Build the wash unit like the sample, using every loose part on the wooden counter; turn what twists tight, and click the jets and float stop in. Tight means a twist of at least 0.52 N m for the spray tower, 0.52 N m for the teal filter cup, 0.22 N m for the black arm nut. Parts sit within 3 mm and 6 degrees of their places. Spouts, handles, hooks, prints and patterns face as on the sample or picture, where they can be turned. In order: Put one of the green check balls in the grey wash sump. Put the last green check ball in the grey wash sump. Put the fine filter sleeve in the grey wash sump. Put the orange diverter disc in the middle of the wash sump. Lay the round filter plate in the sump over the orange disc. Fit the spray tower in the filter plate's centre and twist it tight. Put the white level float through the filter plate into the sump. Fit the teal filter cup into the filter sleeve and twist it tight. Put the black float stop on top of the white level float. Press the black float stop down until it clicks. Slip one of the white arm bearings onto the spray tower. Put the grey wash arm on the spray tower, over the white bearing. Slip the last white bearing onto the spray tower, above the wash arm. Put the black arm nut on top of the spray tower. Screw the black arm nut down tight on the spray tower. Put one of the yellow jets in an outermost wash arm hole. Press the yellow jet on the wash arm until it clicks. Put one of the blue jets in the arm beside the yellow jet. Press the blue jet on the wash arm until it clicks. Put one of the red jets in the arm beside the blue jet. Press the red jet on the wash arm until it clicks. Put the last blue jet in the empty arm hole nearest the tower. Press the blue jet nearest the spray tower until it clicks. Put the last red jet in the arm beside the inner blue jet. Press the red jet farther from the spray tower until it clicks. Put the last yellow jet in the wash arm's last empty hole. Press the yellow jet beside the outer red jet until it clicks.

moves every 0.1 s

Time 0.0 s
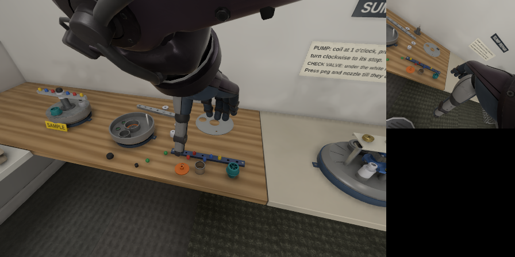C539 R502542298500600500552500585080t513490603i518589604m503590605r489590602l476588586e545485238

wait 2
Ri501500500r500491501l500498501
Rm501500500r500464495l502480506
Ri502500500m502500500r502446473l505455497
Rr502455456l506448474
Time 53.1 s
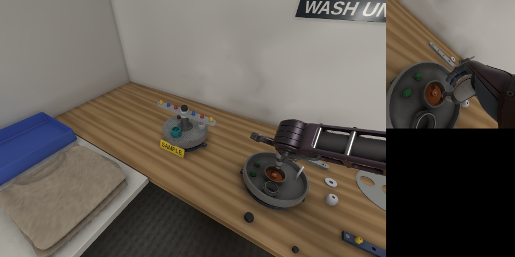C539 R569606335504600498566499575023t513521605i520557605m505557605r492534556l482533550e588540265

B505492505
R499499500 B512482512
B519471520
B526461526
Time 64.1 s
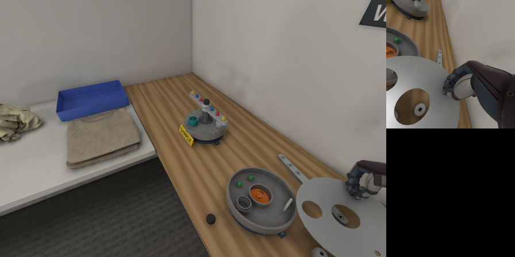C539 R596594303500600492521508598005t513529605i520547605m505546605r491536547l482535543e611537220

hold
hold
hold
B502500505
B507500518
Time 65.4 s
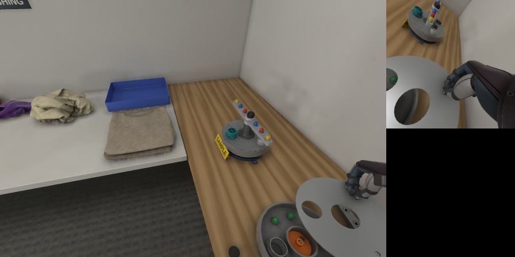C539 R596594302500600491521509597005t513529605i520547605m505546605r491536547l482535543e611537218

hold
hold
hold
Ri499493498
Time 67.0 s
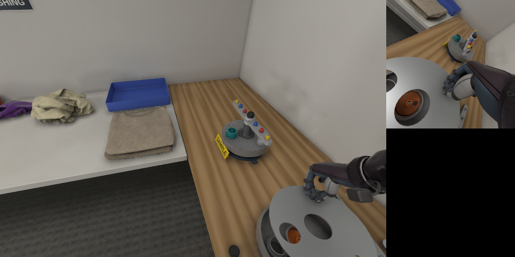C539 R572597302499599487475513596005t513529605i520547605m506546605r491536547l482535543e610538227

R492518500499493501500
R498512500
R499504499
hold
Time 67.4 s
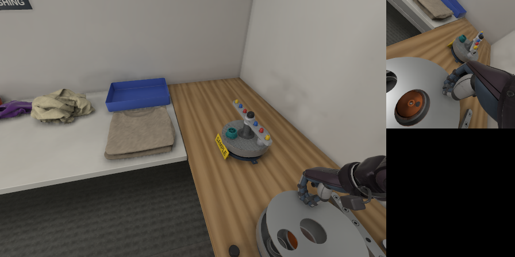C539 R571602302499599486472513595005t513529605i520547605m506546605r491536547l482535543e609540229

hold
hold
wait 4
R499504501500501500500
R498509501501502501500
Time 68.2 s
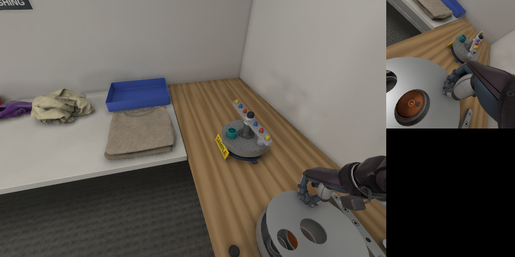C539 R571602302499599486472513595005t512529605i520547605m506546605r491536547l482535543e610540229

R498511501
R499510500
R499510500
R499509500
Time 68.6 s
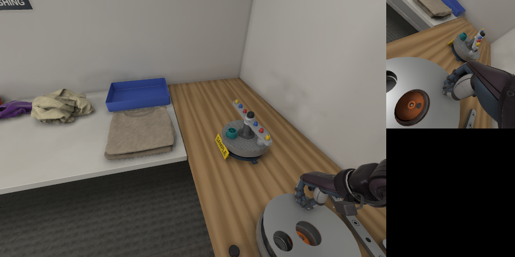C539 R571607303498599487474512596005t512529605i520547605m506546605r491536547l482535543e610543230

R499505500
hold
hold
hold
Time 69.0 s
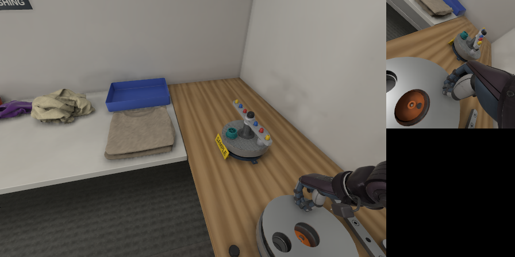C539 R571608303498599487474512596005t513529605i520547605m506546605r491536547l482535543e610543230

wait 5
R498501499
R498503499
R498505500499500500500
R499505500
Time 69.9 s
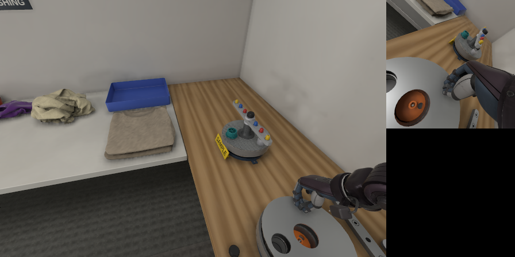C539 R571610303498599487474512596005t512529605i520547605m506546605r491536547l482535543e610544230

R499505500
R499505500
R499506500
R499506500
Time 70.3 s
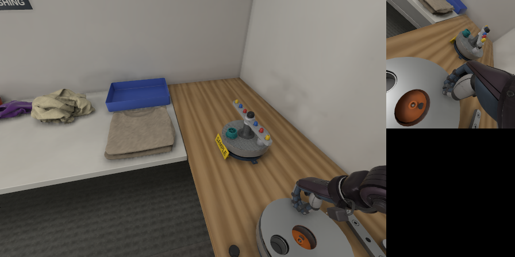C539 R571613303498599487473512596005t512529605i520547605m506546605r491536547l482535543e610545231

R499505499
R498505499
R498505500
R498505500
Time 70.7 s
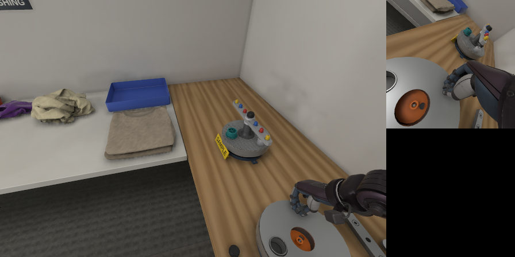C539 R571615302498599487474512596005t513529605i520547605m506546605r491536547l482535543e610547232

R499505500
R499506500
R499505500
R499499499
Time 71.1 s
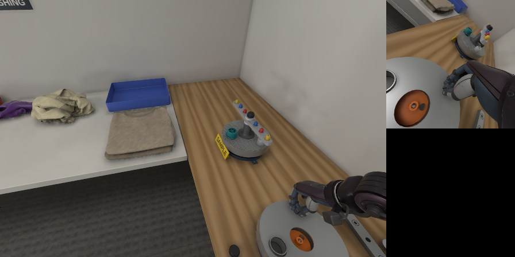C539 R571616303498599487474512596005t512528605i520547605m505546605r491536547l482535543e610548232

hold
Rt501521491
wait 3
Rt501513496i499496499m499494498
Rt500502500i500499500m500499500
R499500500500499500500t500498500i500502500m500502500
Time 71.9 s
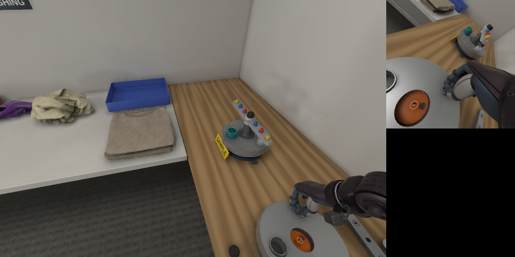C539 R571616302498599487474512596006t513528605i520547606m505546605r491536547l482535543e610547232

R499500500t500497500i500504500m500504500
Rt500496499i500507500m500508500r500499501l500500501
Ri500508500m500508500r500498503l500499503
Rt500499500i500507500m500507500r500499505
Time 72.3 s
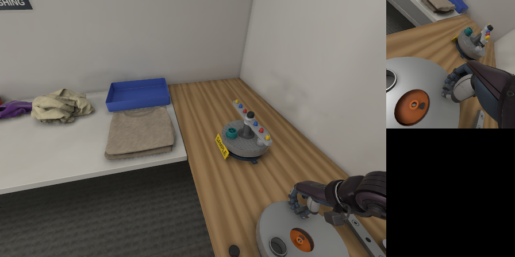C539 R571616303498599487473512595016t513524605i520552605m505552605r491535548l482535544e610547232

Ri500505500m500505500l501499504
R499495500t500501500m500504501r500500502l500500503
R499485500r500501503
R499476500i500499501m500499501
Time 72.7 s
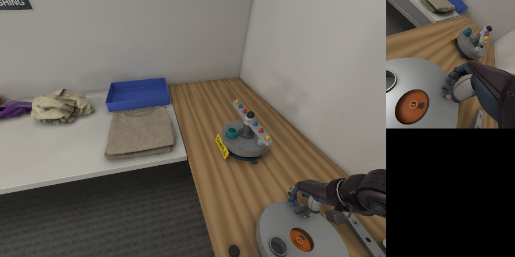C539 R571613302498599487473512595020t513524605i520557605m505557605r491534552l481534548e610546231

R498471500i500498500m500497500r500500502l500500501
R498470499i500497500
R499470500r500499501
R499472500m500499500l501500501
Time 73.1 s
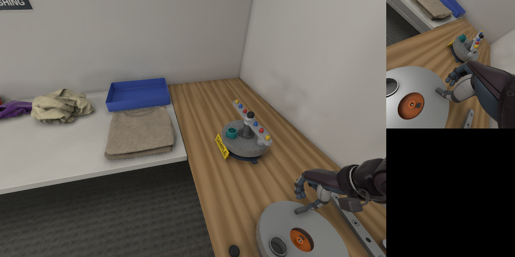C539 R571602302498599487473512595017t513524604i520554605m505555605r491534554l481534549e610541229

R499475500r500500501
R499483500r500500501
Rl500499500
Rl500499500
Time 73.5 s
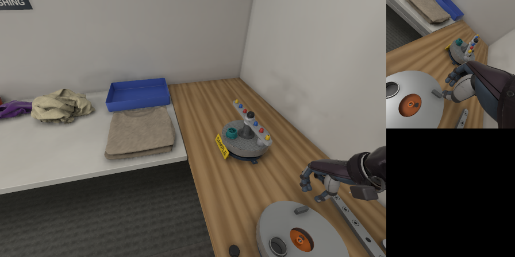C539 R571595302498599487473512595017t513524604i520554605m505554605r491534555l482534550e610538228

hold
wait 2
Re499496500
R497499500500501502500
R492498499500503506500
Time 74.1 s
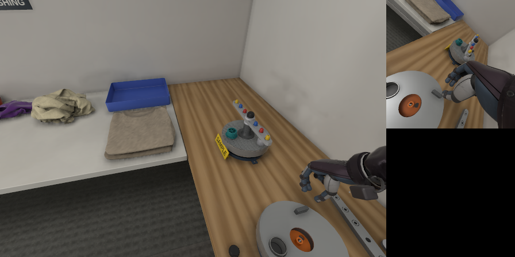C539 R571595303497599487473512596017t513524604i520554605m505554605r492534555l482533550e609537228

R486497499499506511500
R480494498498509517500
R474490499496513524500e502503496
R469486499494517531500e502503495
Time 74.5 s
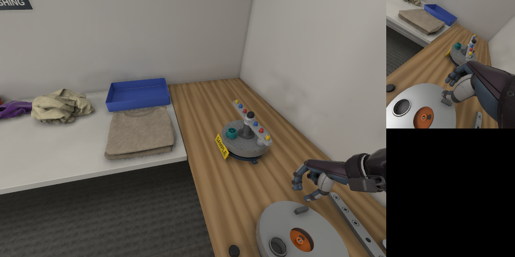C539 R563592302473595486482510598017t513524604i520554605m505554605r492534555l482533550e610539227

R467480501492520536500e503506494
R467473503490523541500e504509492
R470466506487526546500e504510492
R476460509483529552500e504510490
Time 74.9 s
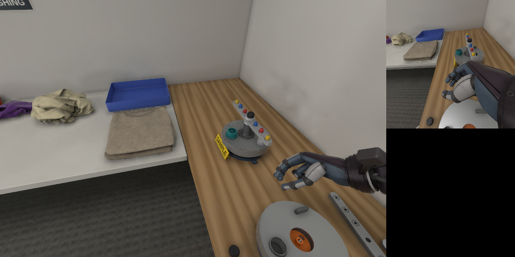C539 R548581303423563492506520598017t513524604i520554605m505554605r492534555l482533550e611542225

R486456513480531556500e504510489
R498453517476533559500
R511454521472533562500
R524460523469533565500
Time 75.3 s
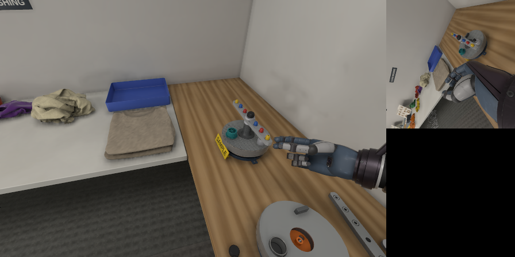C539 R547560311404489526514561578017t513524604i520554605m505554605r492534555l482533550e613545221

R537470523467533568500
R547483520465534570500
R552499516464533571500
R554513509464533571500e502509486
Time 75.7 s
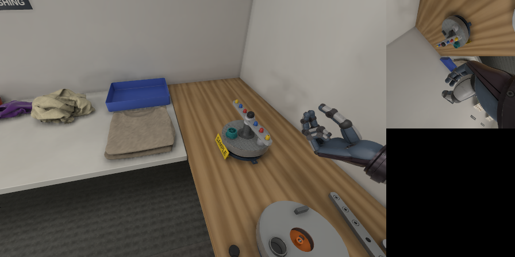C539 R567551321467446577467584544017t513524604i520554605m505554605r492534555l482533550e614549216

R550528502465532570500
R544541493464532569500
R533548484465532566500
R523552475465532563500
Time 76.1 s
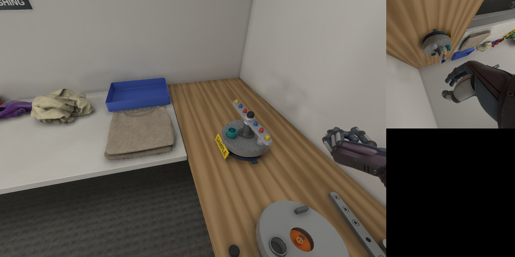C539 R588567320541497591418544538017t513524604i520554605m505554605r492534555l482533550e614553211

R517550467466533559500
R517542461469536556500e499498483
R519531459473538550500e499493478
R519521459477538545500e497490479
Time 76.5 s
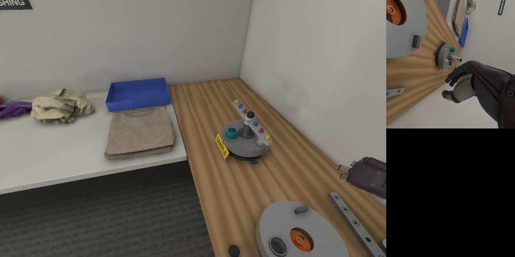C539 R596587303550569552428501569017t513524604i520554605m505554605r492534555l482533550e614552204

R515514462481536539500e497491479
R510510466483534535500e497493481
R505506472486529530500e497494485
R502504477489525525500e497496487
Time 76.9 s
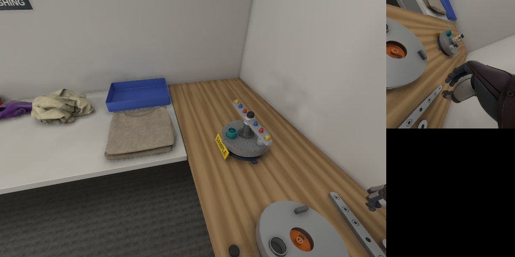C539 R600593289526595516465494593017t513524604i520554605m505554605r492534555l482533550e613549196

R500502481491520520500
R499502486493515515500
R498501491495510510500
hold
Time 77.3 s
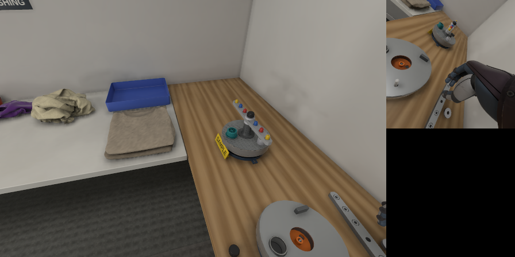C539 R599594281501600501493499600017t513524604i520554605m505554605r492534555l482533550e612549192

hold
hold
R511501497t500488500i500512500m500512500
R524504492500500500500t500486500i500514500m500514500
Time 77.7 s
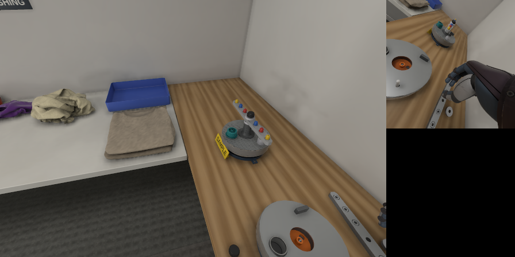C539 R600594281500600500494500600017t513524604i520554605m505554605r492534555l482533550e612549192

R537508488t500488500
R543510487
R546510486
R547511486
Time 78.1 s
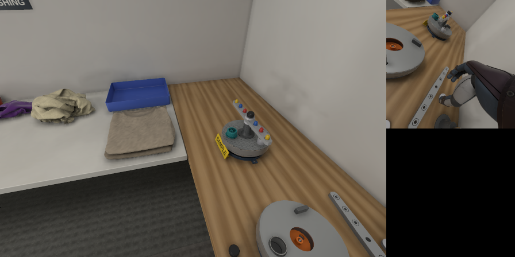C539 R618597276499600500494500600044t512511605i520568605m505568605r492534555l482533550e611552187

R547512486e499501498
R546514486
R543516487
R538520488
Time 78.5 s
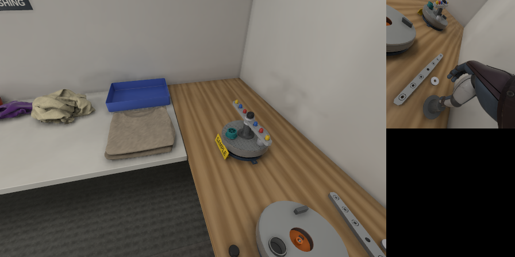C539 R636604270499600500494500600045t512510605i520568605m505568605r492534555l482533550e611554188

R524521492
R509520497
R501513499500501499500
hold
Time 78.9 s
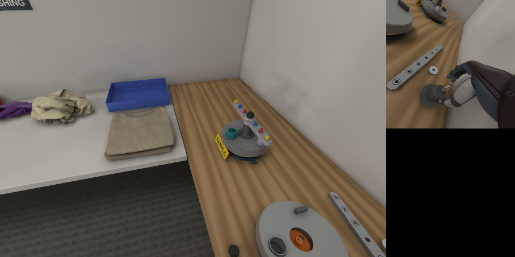C539 R643612268500600500494500600045t512510605i520568605m505568605r492534555l482533550e612556190

hold
hold
hold
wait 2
R498508501
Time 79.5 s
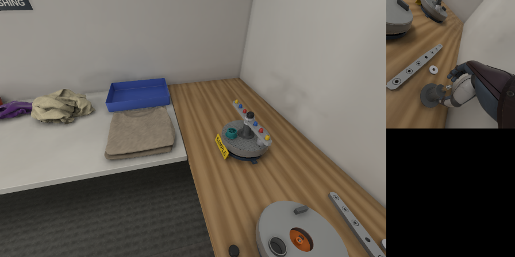C539 R643612268500600500495500600045t512510605i520568605m505568605r492534555l482533550e612556190

R498516501
R499520501
R499517500t500506500i500495500m500495500
R499511500
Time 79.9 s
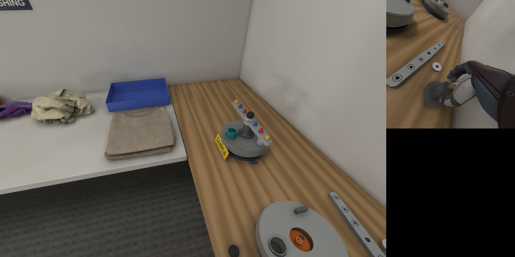C539 R643619268500600500495500600043t512511605i520567605m505567605r492534555l482533550e612557191

R499504500500499499500i500495500m500495500
Rt500505500i500495500m500495500
R499499500500500500500t500504500i500495500m500495500
Rt500504500i500495500m500495500
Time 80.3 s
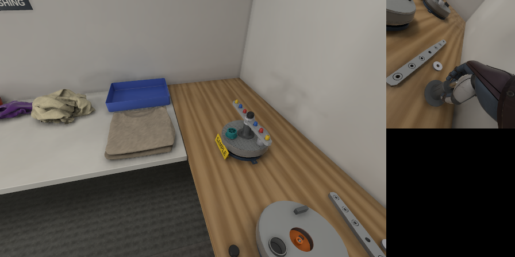C539 R643620268500600500494500600029t513518605i520560605m505560605r492534555l482533550e612558191

Rt500505500i500495500m500495500
Rt500500499i500499500m500494500
Rt500505499i500498499m500498499
Rt501514496i499494498m500495497r500500498l501500499
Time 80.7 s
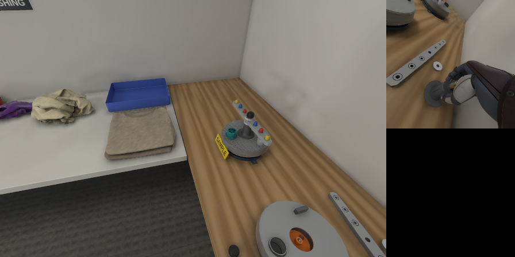C539 R643620268500600500494500600027t513517604i520558605m505557606r492534555l482533550e612558191

Rt502519496i499493498m500495497l501500498
Rt501517496m500493497r500500497
R498494500i499492498l501500498
R498486500t501515496r500500498l501500498
